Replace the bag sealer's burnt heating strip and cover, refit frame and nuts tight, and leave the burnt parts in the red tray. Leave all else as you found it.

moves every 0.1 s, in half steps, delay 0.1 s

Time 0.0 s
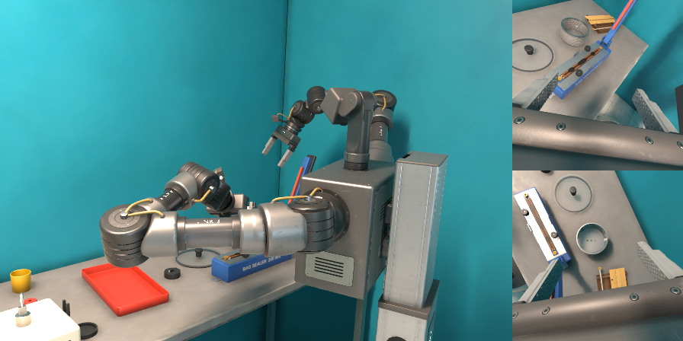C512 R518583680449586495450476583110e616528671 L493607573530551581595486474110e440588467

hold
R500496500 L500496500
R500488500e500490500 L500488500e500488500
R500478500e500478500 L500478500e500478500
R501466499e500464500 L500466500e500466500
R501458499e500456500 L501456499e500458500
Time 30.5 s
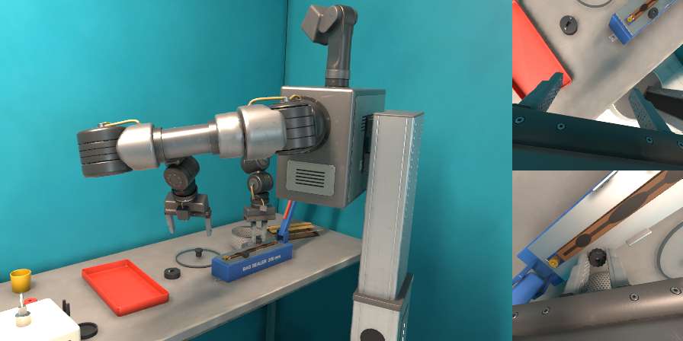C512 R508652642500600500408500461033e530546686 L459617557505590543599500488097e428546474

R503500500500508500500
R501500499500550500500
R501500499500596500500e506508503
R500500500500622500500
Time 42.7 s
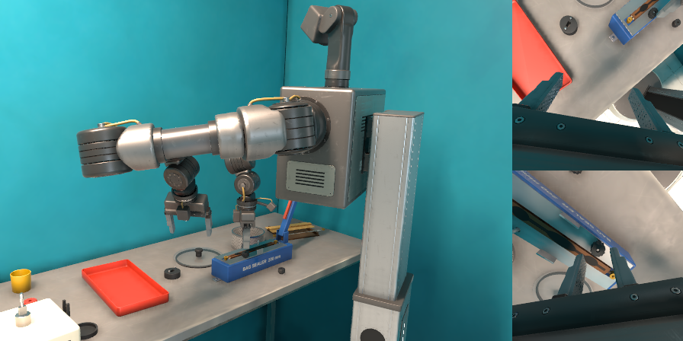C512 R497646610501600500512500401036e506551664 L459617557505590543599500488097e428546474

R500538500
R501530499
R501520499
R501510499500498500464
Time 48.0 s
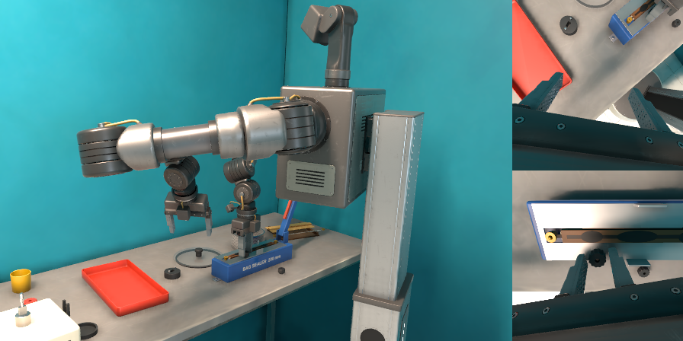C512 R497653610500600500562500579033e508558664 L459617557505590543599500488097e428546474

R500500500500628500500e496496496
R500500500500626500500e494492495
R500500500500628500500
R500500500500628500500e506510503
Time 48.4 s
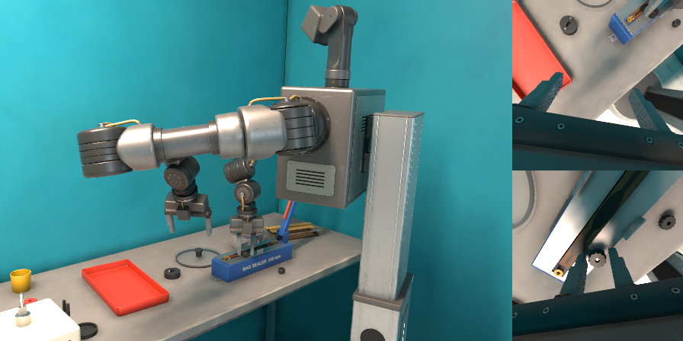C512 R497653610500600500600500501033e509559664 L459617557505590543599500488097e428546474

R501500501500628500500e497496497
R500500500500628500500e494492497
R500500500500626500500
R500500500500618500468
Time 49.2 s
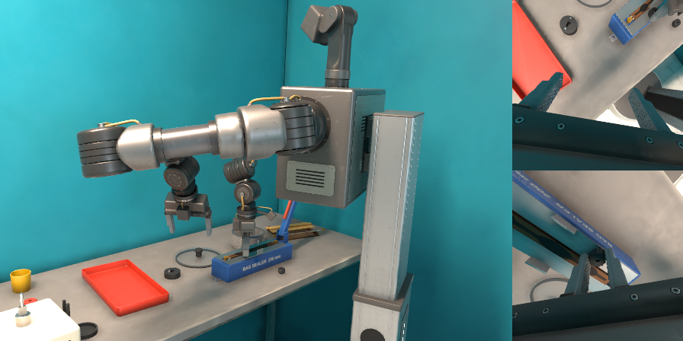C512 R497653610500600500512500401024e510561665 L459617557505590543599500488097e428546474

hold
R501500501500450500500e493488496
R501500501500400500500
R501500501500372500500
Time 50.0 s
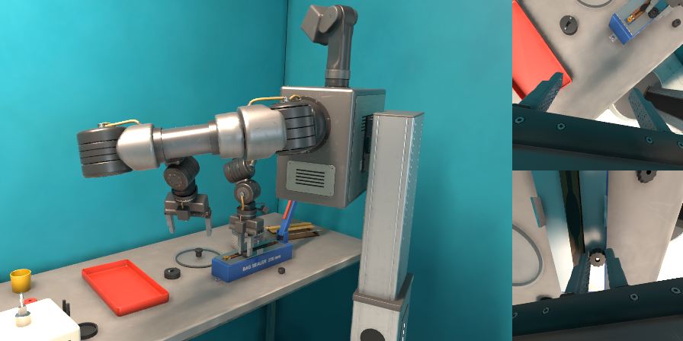C512 R497653610500600500590500456024e508557664 L459617557505590543599500488097e428546474

R501500501500372500500
R501500501500372500500
R501500501500372500500e488480492
R501500501500374500500
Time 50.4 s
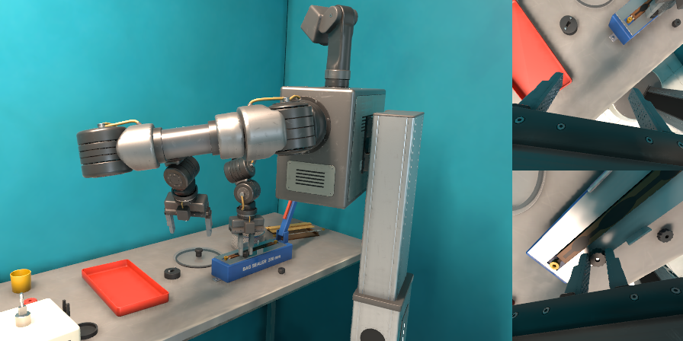C512 R497653610500600500586500552024e505553662 L459617557505590543599500488097e428546474

R501500501500372500500
R500500500500372500500
R500500500500372500500e485478487
R500500500500374500500
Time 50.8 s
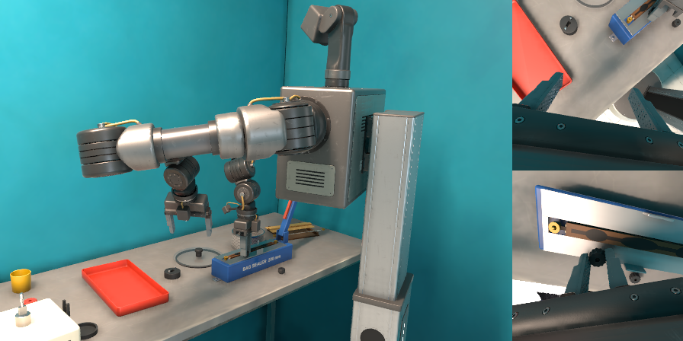C512 R497653610500600500524500597024e503550661 L459617557505590543599500488097e428546474

R500500500500372500500e499498499
R500500500500372500500
R500500500500374500500
R500500500500372500500e503504505
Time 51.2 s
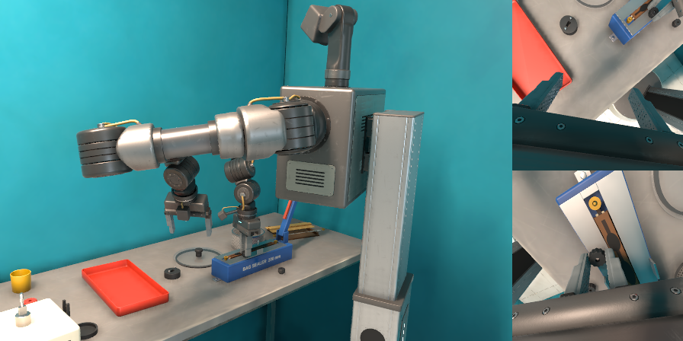C512 R497653610500600500440500580024e502548660 L459617557505590543599500488097e428546474

R500500500500372500500
R500500500500372500500
R500500500500372500500e501502501
R500500500500374500500
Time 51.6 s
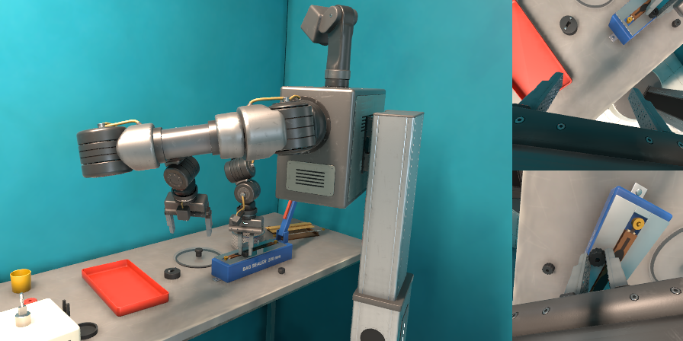C512 R497653610500600500400500503024e502548660 L459617557505590543599500488097e428546474

R500500500500382500510
R500500500500422500509
R500500500500468500500
hold
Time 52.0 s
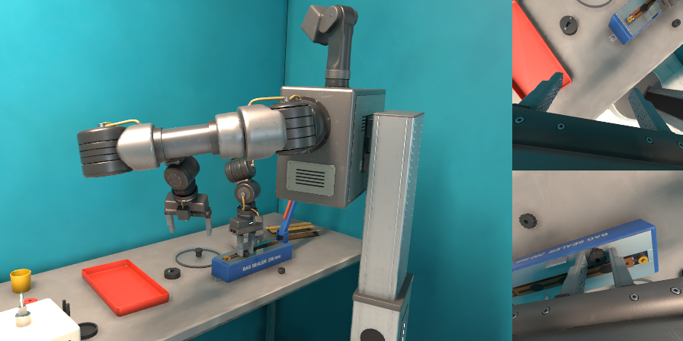C512 R497653610500600500426500433033e502547659 L459617557505590543599500488097e428546474

R501500501499508499500
R501500501500550500500
R500500500500596500500
R501500499500620500500
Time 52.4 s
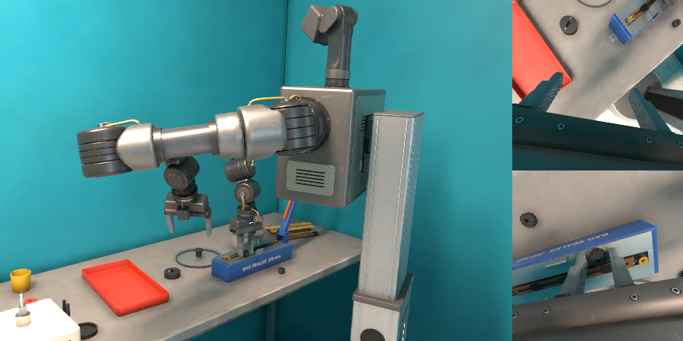C512 R497653610500600500419500441033e502548660 L459617557505590543599500488097e428546474

R500500500500628500500
R500500500500628500500
R500500500500626500500
R500500500500626500500e507512504
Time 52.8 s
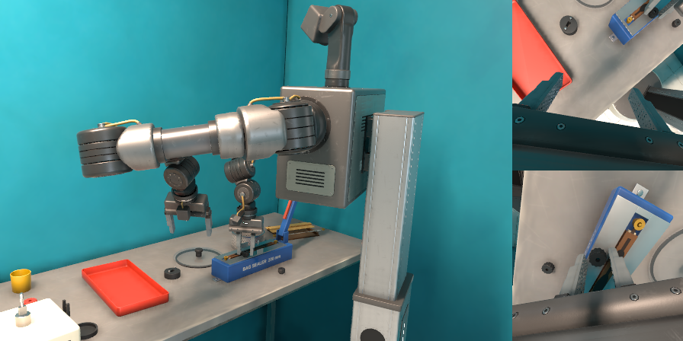C512 R497653610500600500403500523033e505552662 L459617557505590543599500488097e428546474

R500500500500626500500
R500498500501628501500
R500500500501628501500
R500500500500628500500
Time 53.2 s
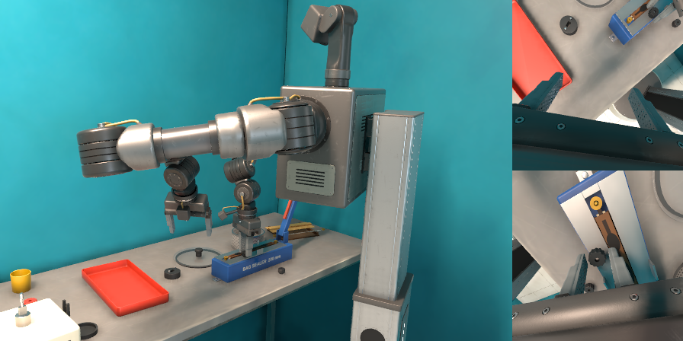C512 R497653610500600500456500590033e507555663 L459617557505590543599500488097e428546474

R500500500500628500500e507514504
R500500500500628500500
R501500499500626500500
R500500500500626500500e499496499
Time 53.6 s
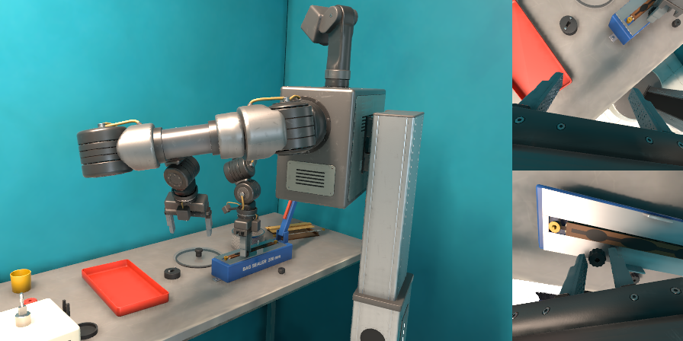C512 R497653610500600500543500590033e508559664 L459617557505590543599500488097e428546474

R500500500500626500500e494490497
R500500500500628500500
R501500501500628500500
R500500500500626500500e496494499
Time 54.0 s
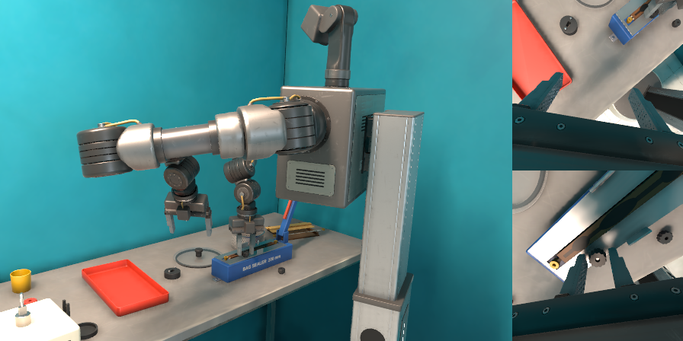C512 R497653610500600500597500523033e509559664 L459617557505590543599500488097e428546474

R501500501500626500500
R500498500500626500500e500498500
R500500500500628500500e504504504
R500500500500628500500e494492497
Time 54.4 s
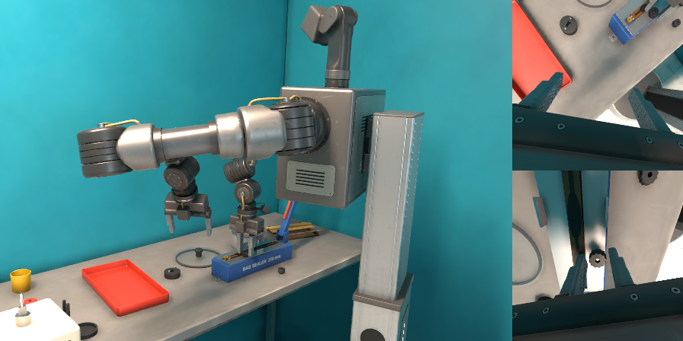C512 R497653610500600500579500439033e509559664 L459617557505590543599500488097e428546474

R501500499499620499468
R499498499500578500500
R500500500500532500500
hold
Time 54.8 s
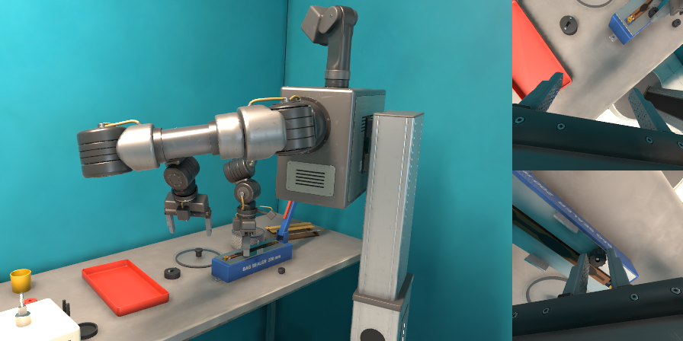C512 R497653610500600500514500401025e509559664 L459617557505590543599500488097e428546474

hold
hold
R500500500500450500500e494488497
R500500500500400500500
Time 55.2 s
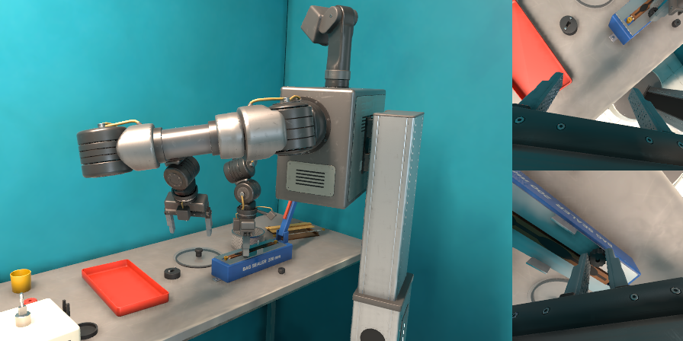C512 R497653610500600500514500401024e509560664 L459617557505590543599500488097e428546474

R500500500500374500500
R500500500500374500500e488482495
R500500500500372500500
R500500500500374500500
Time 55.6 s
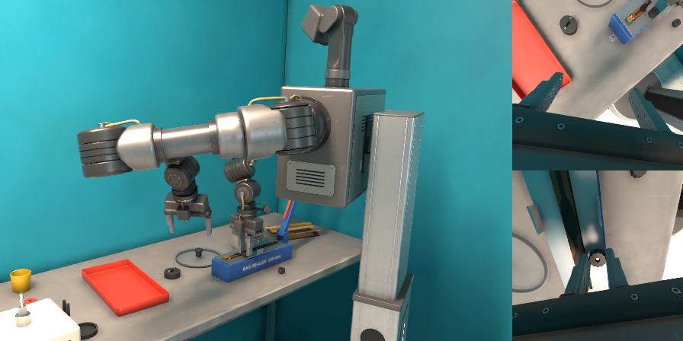C512 R497653610500600500584500446024e507556664 L459617557505590543599500488097e428546474

R500500500500372500500e490482494
R500500500500372500500
R500500500500372500500
R500500500500372500500e487478491
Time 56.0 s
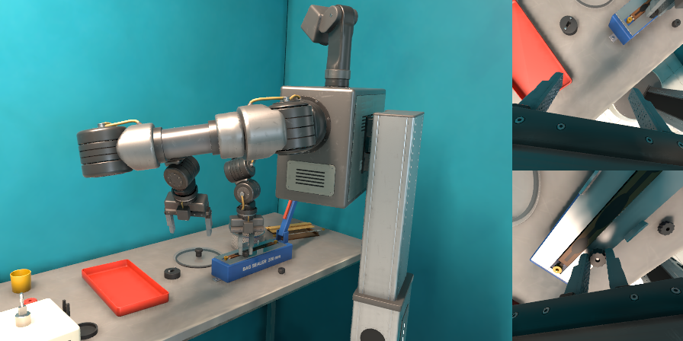C512 R497653610500600500595500531024e505553662 L459617557505590543599500488097e428546474

R501500499500372500500
R501500499500372500500
R501500501500372500500
R501500501500372500500e499498499
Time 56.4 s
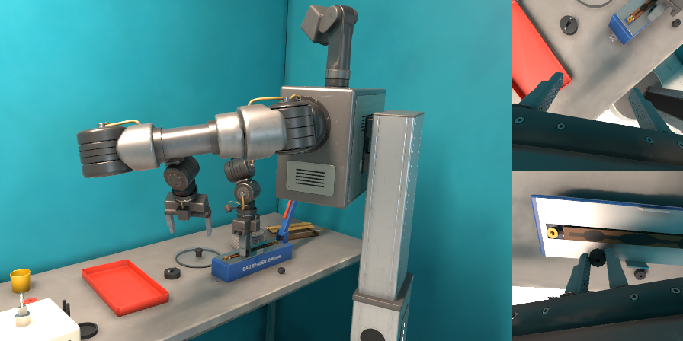C512 R497653610500600500535500594024e503549661 L459617557505590543599500488097e428546474

R501500501500374500500
R501500501500374500500
R501500501500374500500e499496499
R501500501500374500500e504506504
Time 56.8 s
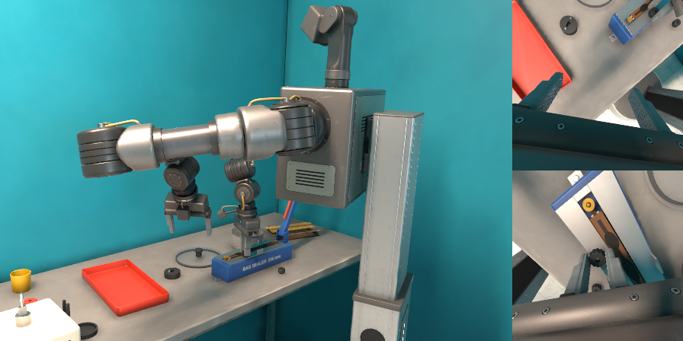C512 R497653610500600500449500586024e502547660 L459617557505590543599500488097e428546474

R501500501500372500500
R501500501500372500500e499496499
R501500501500374500500e504506504
R501500501500372500500
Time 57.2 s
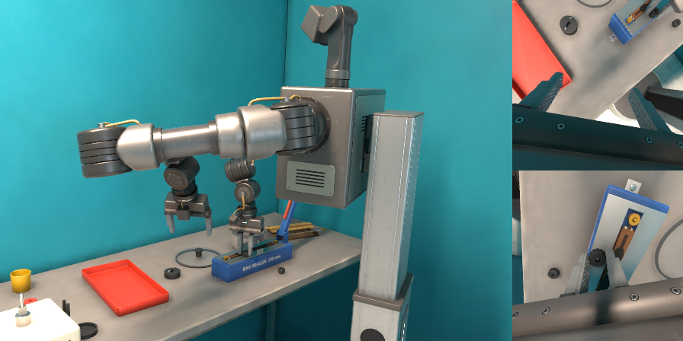C512 R497653610500600500401500515024e502547660 L459617557505590543599500488097e428546474

R501500501500372500500
R501500501500380500510
R501500501500422500508
R499500501500468500500
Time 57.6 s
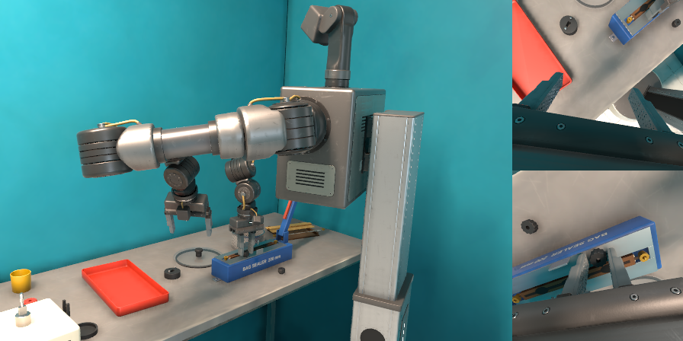C512 R498653610500600500424500435034e502547660 L459617557505590543599500488097e428546474

hold
R499498499500508500500
R500498500500550500500
R500500500500596500500
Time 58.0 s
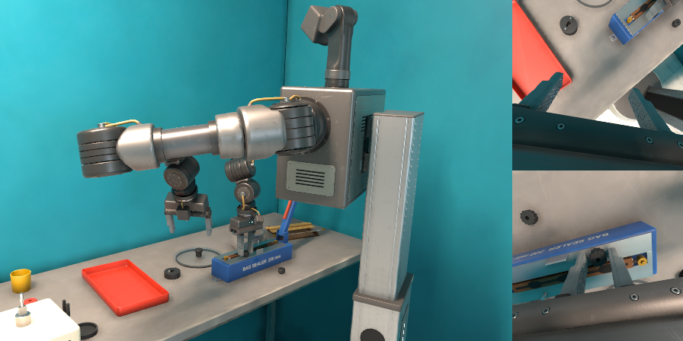C512 R497653610500600500424500434032e501546659 L459617557505590543599500488097e428546474

R500500500500622500500e509516505
R501500499500626500500
R500500500500626500500
R500500500500628500500
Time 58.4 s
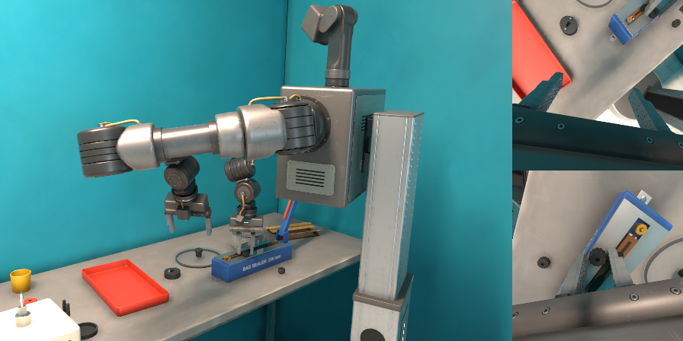C512 R497653610500600500401500511032e503549661 L459617557505590543599500488097e428546474

R500500500500628500500e509516505
R500500500500626500500
R500500500500626500500
R500500500500628500500
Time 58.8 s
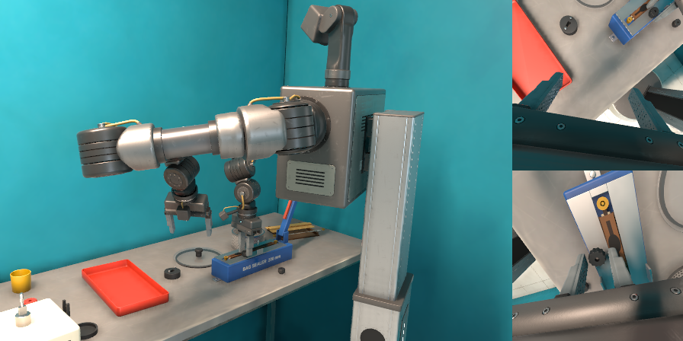C512 R497653610500600499457500590032e506554663 L459617557505590543599500488097e428546474

R501500501503626500500e506516503
R501500501501628499500
R500500497500626500500
R500500500500628500500e507512504
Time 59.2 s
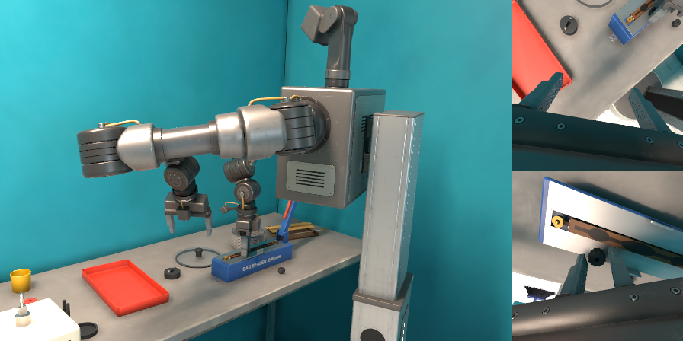C512 R497653610500600500533500594032e507557664 L459617557505590543599500488097e428546474

R501500499500626500500
R500500500500628500500e504506501
R500500500500626500500e497494497
R499500501500628500500
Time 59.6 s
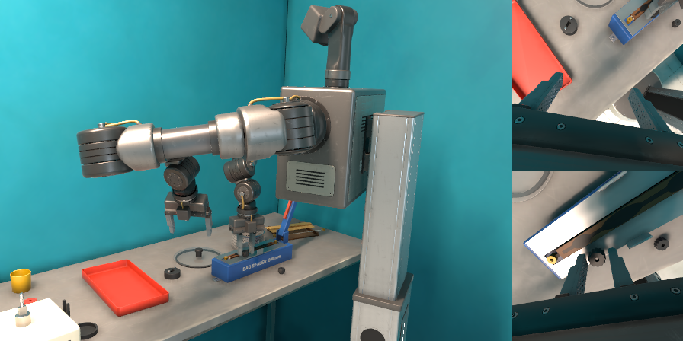C512 R497653610500600500594500534032e509559664 L459617557505590543599500488097e428546474

R500500500500628500500
R501500499500628500500e499500499
R500500500500628500500e491488495
R500500500500628500500
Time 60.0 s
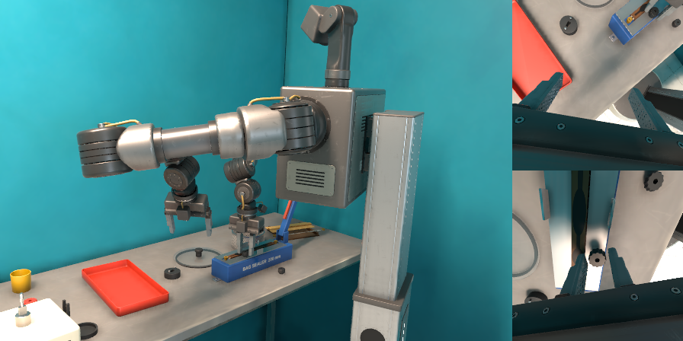C512 R497653610500600500585500448032e509559665 L459617558505590543599500488097e428546474

R500500500500626500500
R501500501500620500468e509514502
R501500501500578500500
R500500500499532499500
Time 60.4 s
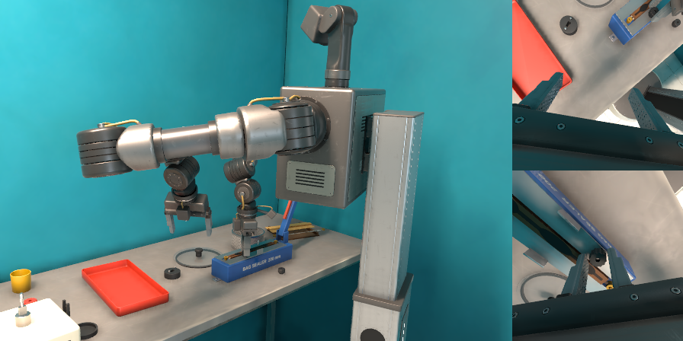C512 R497653610499600500514500401024e510560665 L459617557505590543599500488097e428546474

hold
R500500500500500500500
hold
hold
R500500500500450500500
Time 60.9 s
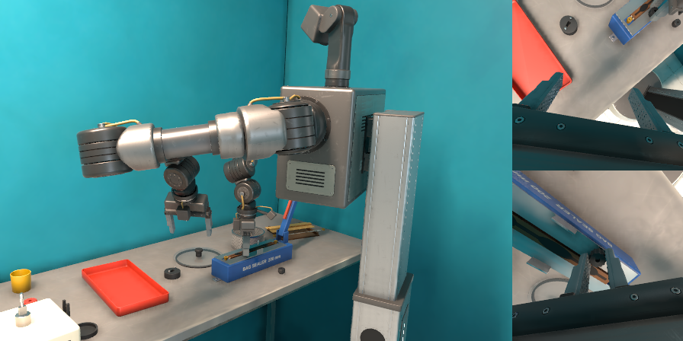C512 R497653610500600500511500401024e510561665 L459617557505590543599500488097e428546474

R500500500500400500500
R500500500500374500500e488482495
R500500500500374500500
R500500500500374500500
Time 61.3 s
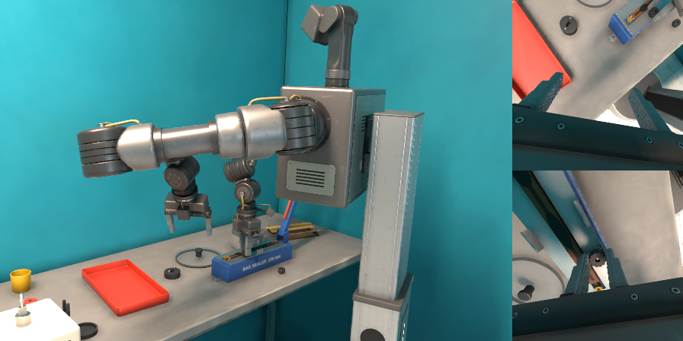C512 R497653610500600500562500421024e509559664 L459617557505590543599500488097e428546474

R500500500500372500500e490482496
R500500500500372500500
R500500500500372500500
R500500500500374500500e490482494
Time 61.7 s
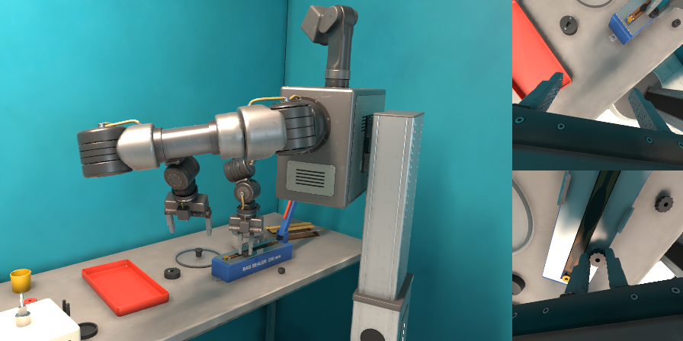C512 R497653610500600500600500499024e506555663 L459617557505590543599500488097e428546474

R500500500500372500500
R500500500500372500500
R500500500500374500500e488482492
R501500501500374500500
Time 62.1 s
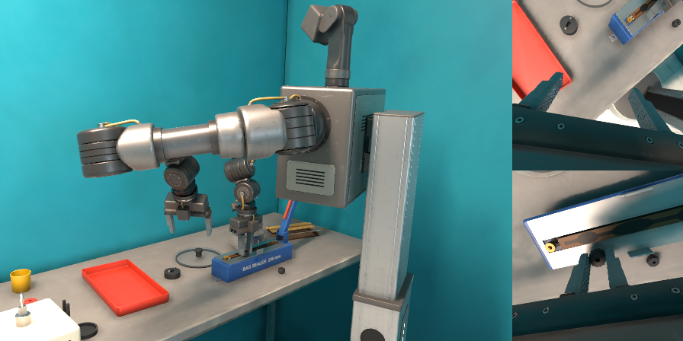C512 R497653610500600500564500577024e505552662 L459617557505590543599500488097e428546474

R501498501500372500500
R501498501500372500500e490480491
R501498501500372500500e496490496
R501498501500372500500e501500501
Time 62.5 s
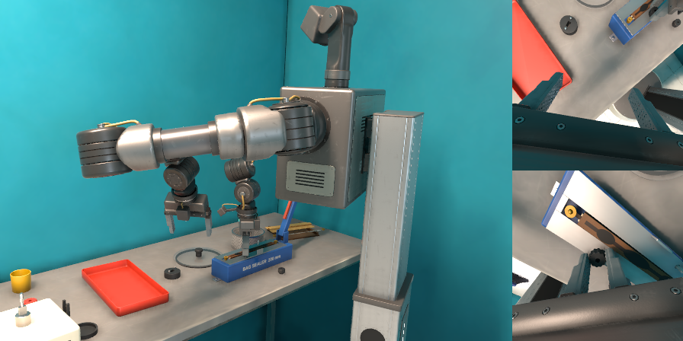C512 R497653610500600500481500598024e502548660 L459617557505590543599500488097e428546474

R501498501500372500500
R501498501500372500500
R501498501500372500500e501500501
R501498501500374500500
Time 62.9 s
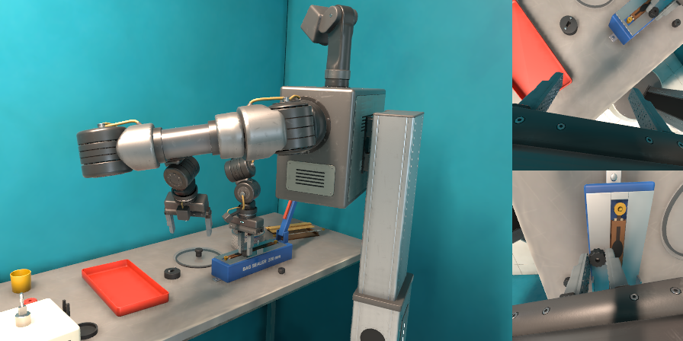C512 R497653610500600500411500546024e502547660 L459617557505590543599500488097e428546474

R501498501500372500500
R501498501500372500500
R501498501500382500510
R501498501500422500508
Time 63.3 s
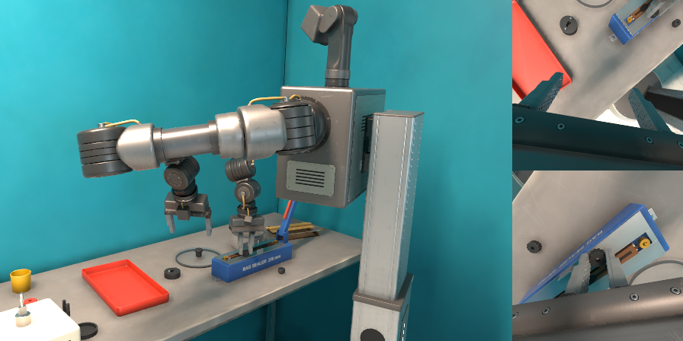C512 R497653610500600500409500459024e501546659 L459617557505590543599500488097e428546474

hold
hold
R499500499500508500500
R499500499500550500500
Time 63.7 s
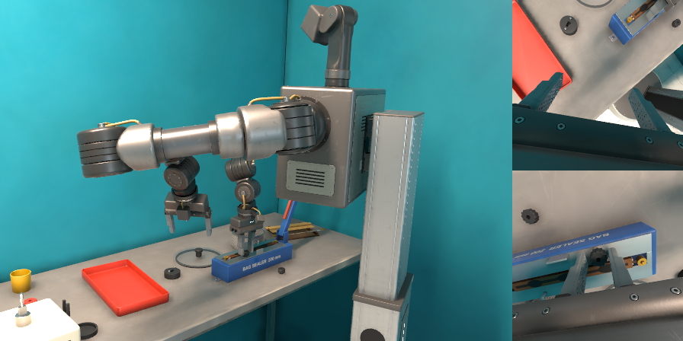C512 R498652610500600500428500431032e501545659 L459617557505590543599500488097e428546474

R500500500500596500500
R501500501500622500500
R500500500500628500500e507514507
R500502500500628500500
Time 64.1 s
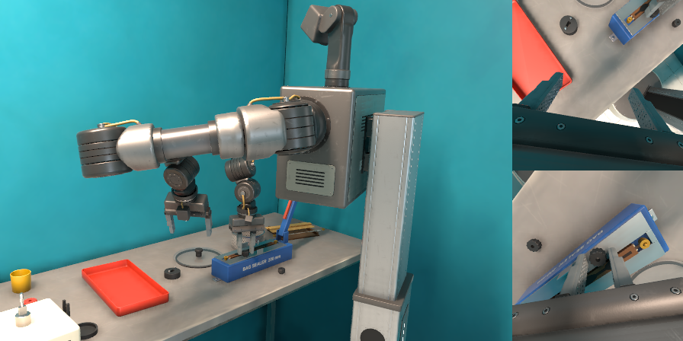C512 R497652610500600500402500479032e502548661 L459617557505590543599500488097e428546474

R500500500500626500500
R500500500500626500500
R500500500500628500500
R500500500500630500500e506512503
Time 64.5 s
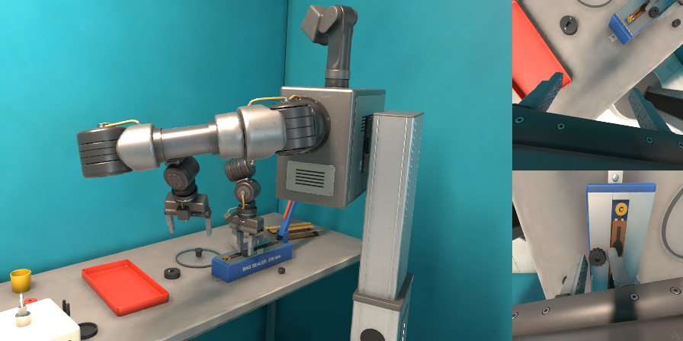C512 R497652610500600500421500562032e504551662 L459617557505590543599500488097e428546474

R501500501500628500500
R500500500500628500500
R501500499501628499500
R500500500500628500500
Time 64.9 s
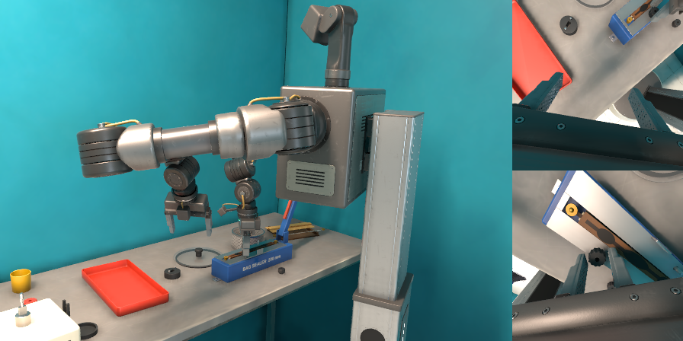C512 R497652610500600500500500600032e506554663 L459617557505590543599500488097e428546474

R500500500500628500500
R500500500500628500500e507512504
R500500500500626500500
R500500500500626500500e500500500
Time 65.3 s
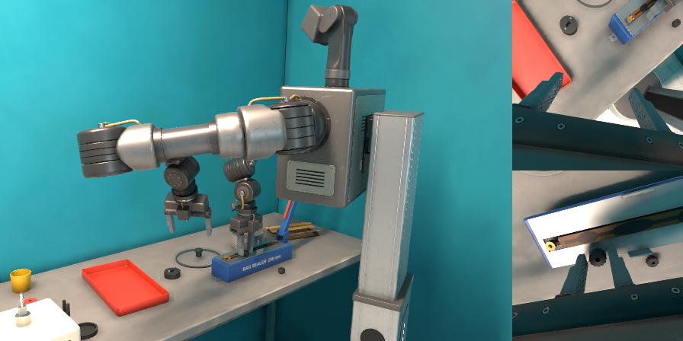C512 R497652610500600500578500563032e508558664 L459617557505590543599500488097e428546474

R500500500500626500500e496492499
R500498500500628500500
R501500501501628499500
R501500499500628500500e501504501
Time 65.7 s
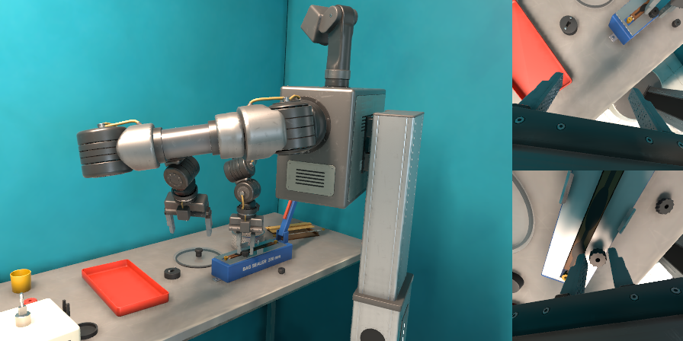C512 R497652610500600500598500479032e508558664 L459617557505590543599500488097e428546474

R500500500500628500500e494490497
R500500500500626500500
R499500499500618500468e503506503
R500500500500578500500
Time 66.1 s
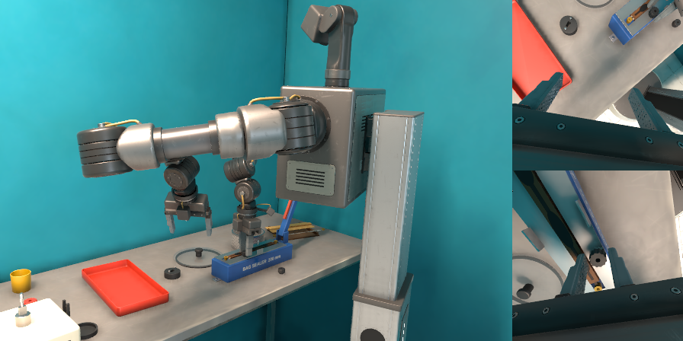C512 R497652610500600500545500411032e509558664 L459617557505590543599500488097e428546474

R500498500500532500500
hold
hold
hold
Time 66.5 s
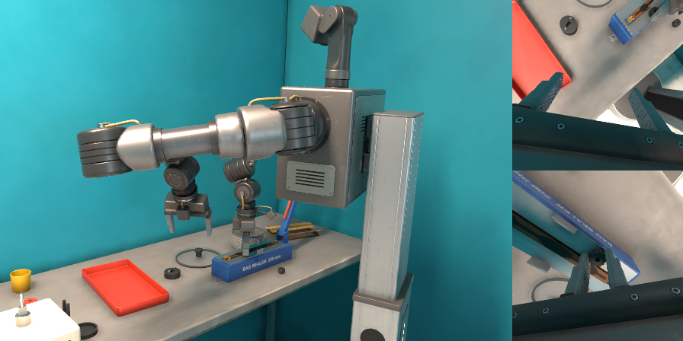C512 R497652610500600500512500401023e509559664 L459617557505590543599500488097e428546474

R501500501500450500500
R501500501500400500500
R501498501500374500500e490480496
R501498501500374500500
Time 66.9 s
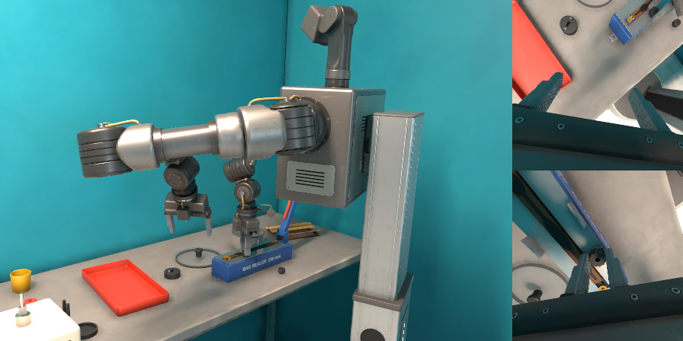C512 R497652610500600500552500415023e509559664 L459617557505590543599500488097e428546474

R501498501500372500500
R501498501500372500500e490482494
R501498501501372499500
R501498501501372499500
